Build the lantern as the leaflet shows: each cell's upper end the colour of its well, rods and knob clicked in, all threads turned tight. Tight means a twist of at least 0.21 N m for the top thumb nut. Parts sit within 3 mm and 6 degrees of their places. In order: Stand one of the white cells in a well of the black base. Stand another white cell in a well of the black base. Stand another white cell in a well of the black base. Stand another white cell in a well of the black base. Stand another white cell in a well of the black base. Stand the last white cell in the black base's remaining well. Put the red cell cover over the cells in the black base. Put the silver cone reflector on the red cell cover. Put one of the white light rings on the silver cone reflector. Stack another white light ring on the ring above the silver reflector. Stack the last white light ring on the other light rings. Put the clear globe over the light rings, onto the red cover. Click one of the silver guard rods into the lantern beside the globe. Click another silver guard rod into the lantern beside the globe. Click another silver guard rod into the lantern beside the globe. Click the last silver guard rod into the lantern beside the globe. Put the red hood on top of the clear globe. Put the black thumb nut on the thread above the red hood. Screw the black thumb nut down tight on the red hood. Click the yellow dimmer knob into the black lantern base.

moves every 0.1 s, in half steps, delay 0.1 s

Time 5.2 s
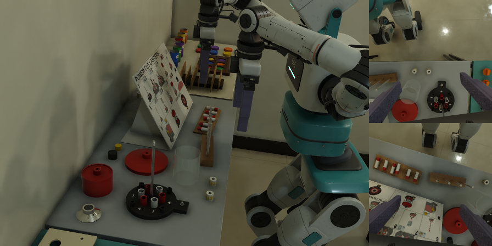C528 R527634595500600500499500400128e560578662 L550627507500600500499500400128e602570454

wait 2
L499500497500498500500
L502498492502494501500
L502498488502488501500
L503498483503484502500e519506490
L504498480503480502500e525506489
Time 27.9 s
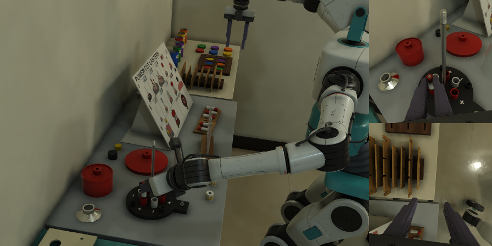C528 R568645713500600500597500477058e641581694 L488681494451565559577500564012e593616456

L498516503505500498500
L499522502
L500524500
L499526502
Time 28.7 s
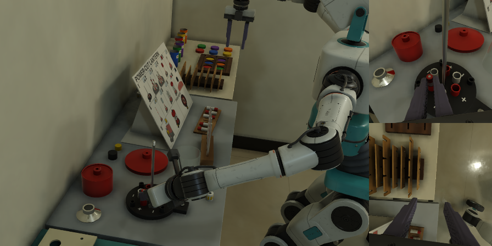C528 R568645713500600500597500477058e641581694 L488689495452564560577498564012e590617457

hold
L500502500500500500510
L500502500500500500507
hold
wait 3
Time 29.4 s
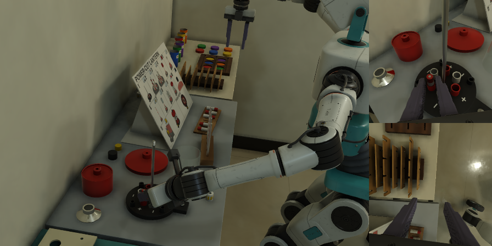C528 R568645713500600500597500477058e641581694 L488689495452564560577498564022e590617457

L500486500
L502464501499502502500
L514454503496504500507
L530456508491510495500e531500490
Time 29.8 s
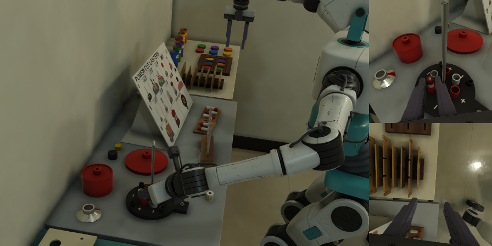C528 R568645713500600500597500477058e641581694 L488685495452564560578499563019e591616457

L555460512485518490500e534500489
L580460517480526487500
L595460518475532484500
L599460520473534483500
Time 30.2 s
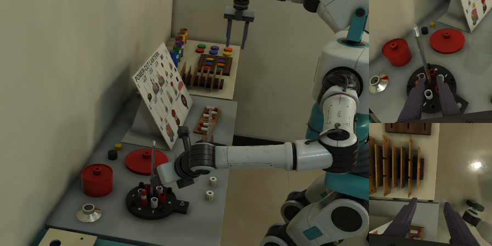C528 R568645713500600500597500477058e641581694 L500676497463573558585500553026e599616454

L599460523472536484500
L602460527470536488500
L596460537469538490500e505496498
L587460553471540491500e481500505
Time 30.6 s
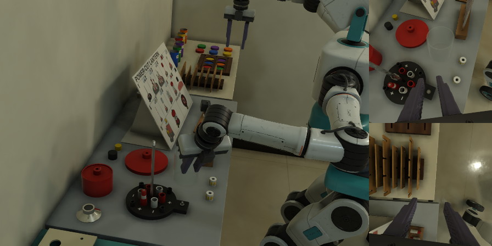C528 R568645713500600500597500477058e641581694 L522667502485587546595501530026e605613453

L571460569472542493500
L554464585475540495500
L532470598480538496500
L511476604485536498500
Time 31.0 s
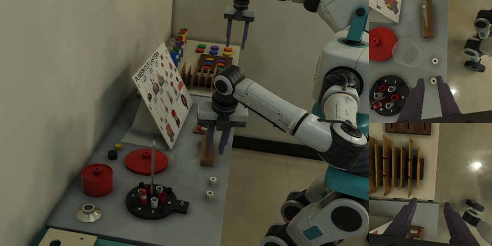C528 R568645713500600500597500477058e641581694 L537658516499596528600501501026e597612455

L495482607488532500500
L485486606491526500500
L480488606493524501500
L478490606495524502500
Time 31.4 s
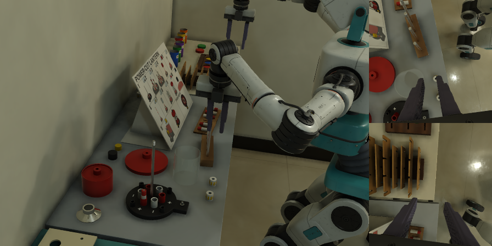C528 R568645713500600500597500477058e641581694 L537653539504599516597500477026e572611468

L476488605496526503500e419490592
L476488605496526503500e431486596
L478488606495524504500e439482606
L476488605494524506500
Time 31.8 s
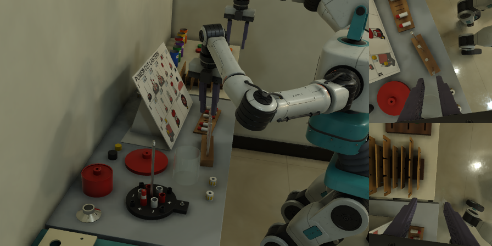C528 R568644713500600500597500477058e641580694 L532651562506599511591499459026e554609489

L476486605495524504500e461472607
L478488606495524504500e472464608
L478490606494526506500e482472611
L479496607493528508500e492468617
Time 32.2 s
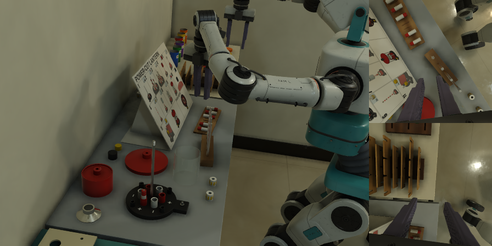C528 R568644713500600500597500477058e641581694 L527648586505600505582499443026e545603514

L485504606491532511500e504462617
L493514604489538517500
L503528598486542522500
L512542585483544527500
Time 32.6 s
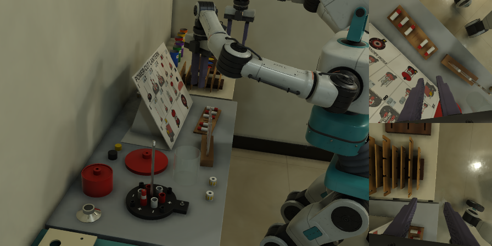C528 R568645713500600500597500477058e641581694 L524649609498600496565499424026e545597540

L520550571485546531500
L527556558486546533500
L532560550488544534500
L536562543491544536500
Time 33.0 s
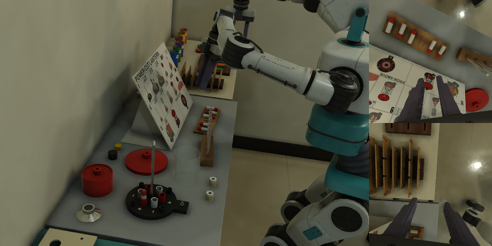C528 R568645713500600500597500477058e641581694 L529659625473596489536499407026e550598558

L538564539494544536500
L539564537497542535500
L539564537500542537500
L539566537503542536500
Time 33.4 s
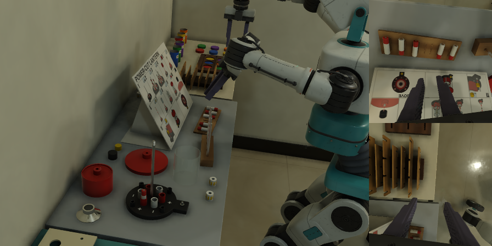C528 R568645713500600500597500477058e641581694 L537673634445583497504499400026e553602565

L533562532504534530500
L521558521504522518500
L510542510502512508500
L503522504501504503500
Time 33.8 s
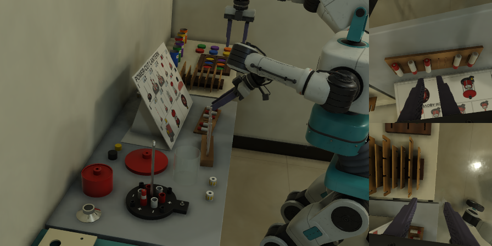C528 R568645713500600500597500477058e641581694 L544687641429569515479500402026e556608572

L500508500
L500504500
hold
hold
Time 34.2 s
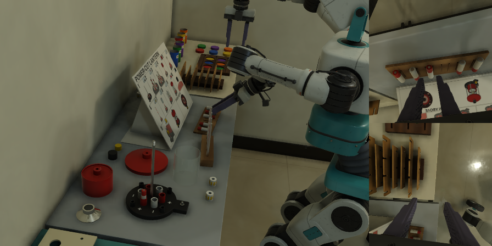C528 R568645713500600500597500477058e641581694 L544690641429568517477500403026e557610573

L497514498
L495526497500502500500
L497528498
L498522499500500500473
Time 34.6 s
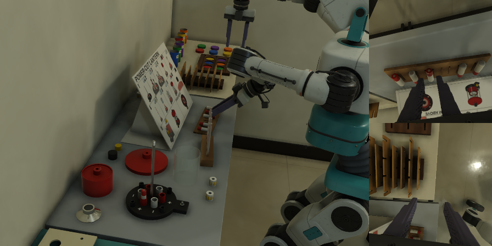C528 R568645713500600500597500477058e641581694 L544693641429568517476500403026e557612573

L500514500
hold
hold
hold
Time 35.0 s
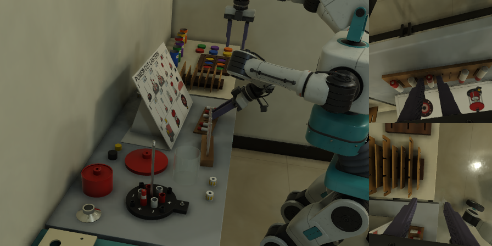C528 R568645713500600500597500477058e641581694 L544696641429568517476500403026e557614574

hold
L500496500
L499476497501498498500
L495454488500492496500
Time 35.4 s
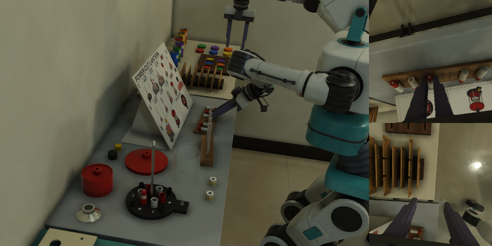C528 R568645713500600500597500477058e641581694 L544696641429568517476500403012e557613574

L486450467499478490500
L475456447498462483500
L468462434498452478500
L467466427499448477500
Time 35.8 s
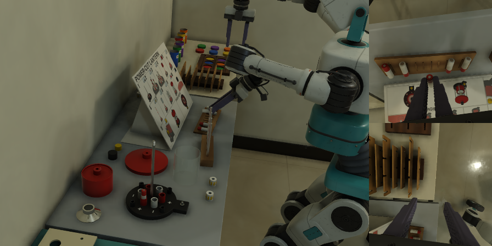C528 R568645713500600500597500477058e641581694 L541686634433574506492501400012e554607569

L467468424502446476500
L467470424506446476500
L467470424508448477500
L466470422510448478500
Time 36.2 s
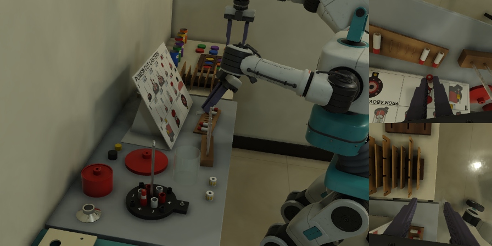C528 R568645713500600500597500477058e641581694 L533679618450585483533500405012e549605558

L466470417513446480500
L467472415516446479500
L463474413517448482500
L463474411519448483500
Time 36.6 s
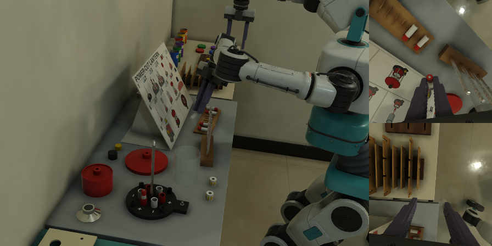C528 R568645713500600500597500477058e641581694 L526672600474594477568501426012e544603540

L465476407520448484500
L463476406523448488500
L464480409523448492500
L466484413523448492500
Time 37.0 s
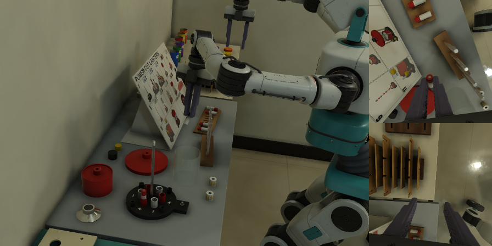C528 R568645713500600500597500477058e641581694 L517667579494599487591500459012e544604517

L468490418524448495500
L469494423524448497500
L473498425522448501500
L475500429523448504500
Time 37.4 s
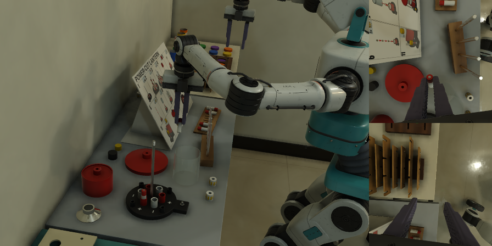C528 R568645713500600500597500477058e641581694 L510664561500600505600500498012e550607495

L475506434525448505500
L476508436524448506500
L478510437522448510500
L479512438520446513500
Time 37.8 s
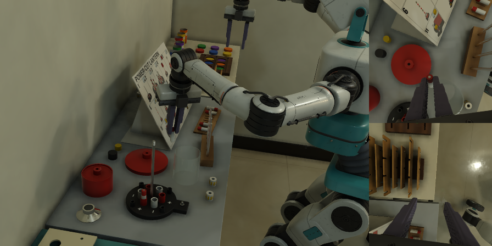C528 R568645713500600500597500477058e641581694 L504665546491597522592500538012e562611478

L480514441519446515500
L480514441517448514500
L480516441516448516500
L479516443514446519500
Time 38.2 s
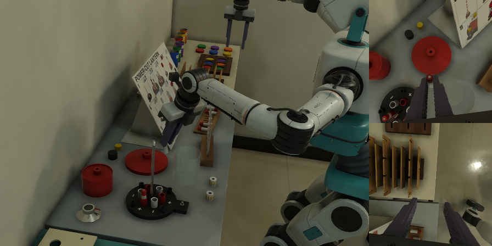C528 R568645713500600500597500477058e641581694 L500668533471591528569500572012e576613465

L482518442512446520500
L482518442509446521500
Re502500501 L480518441508446523500e537504484
L482522442505448524500e524504490
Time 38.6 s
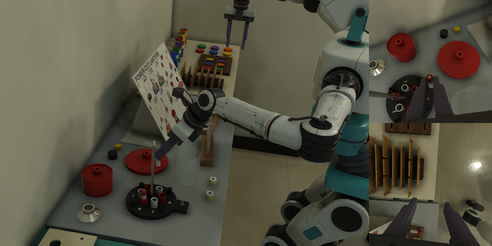C528 R568645713500600500597500477058e641581694 L495672520447583519534500594012e588613458

L485530453503458520500e506502497
L491540467500470512500e493500501
L494530483501484507500e492500502
L498514495e496500500
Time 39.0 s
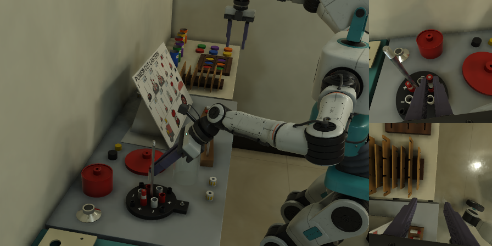C528 R568645713500600500597500477058e641581694 L492679510433574502504500600012e590613457

L501506498e498500499
Le498500499
hold
hold
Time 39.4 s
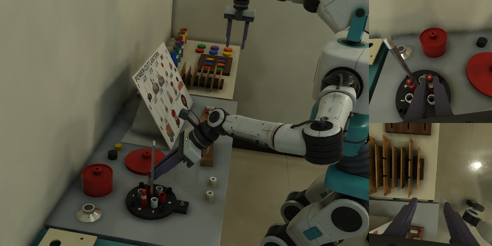C528 R568645713500600500597500477058e641581694 L492681509432573501501500600012e590613457

L497508501503500499500
L496516503
L499522502503500499500
L500524500
L500526500
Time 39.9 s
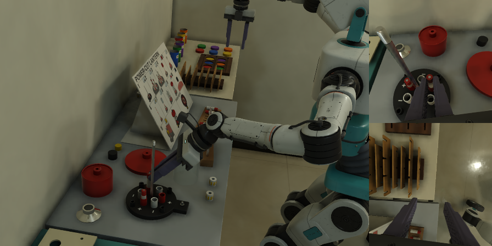C528 R568645713500600500597500477058e641581694 L491684509432573502501499600012e589613458

L500524500
L500514500
hold
hold
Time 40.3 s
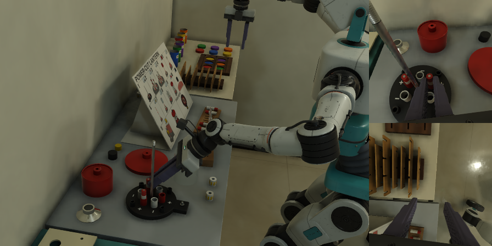C528 R568645713500600500597500477058e641581694 L491689509432573502501498600012e588614458

L500500500500500500510
L500500500500500500507
hold
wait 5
L500498500
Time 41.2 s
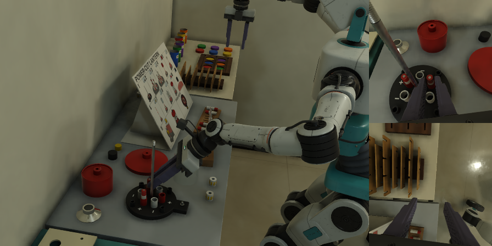C528 R568645713500600500597500477058e641581694 L491689509432573502501498600019e588614458

L500478500498500499500
L500458504498502499507
L503460520498510495500
L506474538497520489500
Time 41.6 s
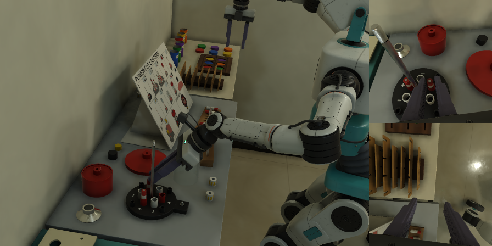C528 R568645713500600500597500477058e641581694 L491683510433574502503499600019e589613458

L511484566496534482500
L514490586497544476500
L517494594494548474500
L519494598489550474500
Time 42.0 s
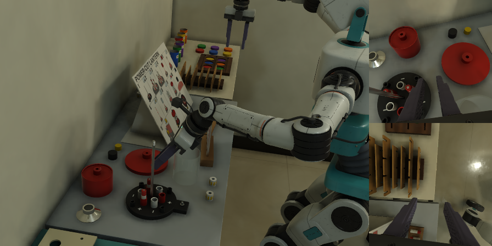C528 R568645713500600500597500477058e641581694 L494680525447583517530500596026e584613460

L519494598487550474500e424498550
Re502496501 L520494596486550476500e423492560
L521494594485550478500e422492571
Re501502498 L519494593481550480500e424490584
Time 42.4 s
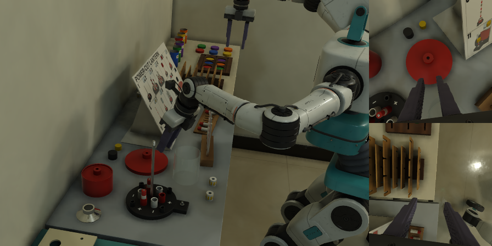C528 R568645713500600500597500477058e641581694 L499678547472593523563500577026e568613471

L519494593480550482500
L520494591479550484500
L522496588477550487500
L523498586478552490500
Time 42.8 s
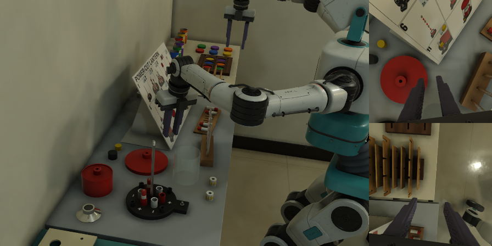C528 R568645713500600500597500477058e641581694 L504677567493599514588499548026e552611492

L526498585477552492500
L527500584478550495500
L530502583478552499500
L529502580477552501500
